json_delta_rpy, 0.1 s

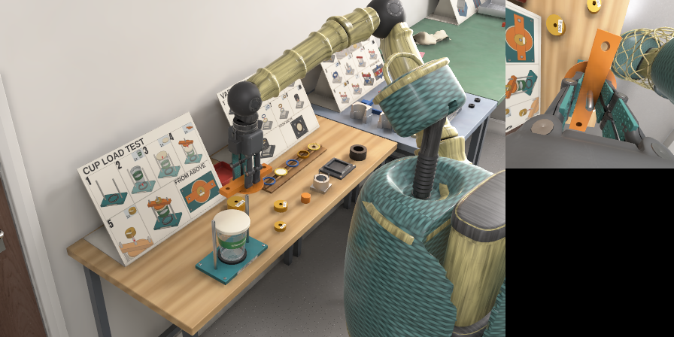R 482 154 238, -1 0 -100, -100 -5 1, 32. Camera -505 1040 1139, 61 -56 -55, -68 -73 -1

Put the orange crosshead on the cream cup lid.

{"arm": {"position": {"x": -4.3, "y": 19.4, "z": -4.5}, "rotation": {"roll": 0.0, "pitch": 0.1, "yaw": 1.5}, "grip": 0.18}}
